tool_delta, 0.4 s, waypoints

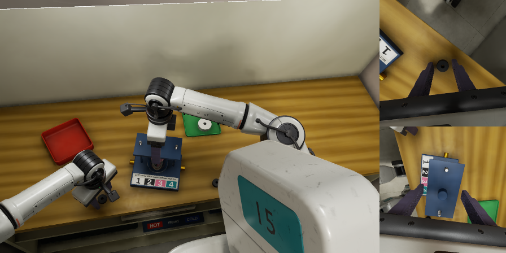R -8 831 443, 0 100 0, 8 0 100, 93. L -178 973 315, 0 100 0, -56 0 -83, 45. Camera 990, 9 85 53, 99 -11 0

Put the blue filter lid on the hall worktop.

R500500500500500500492 L500500500
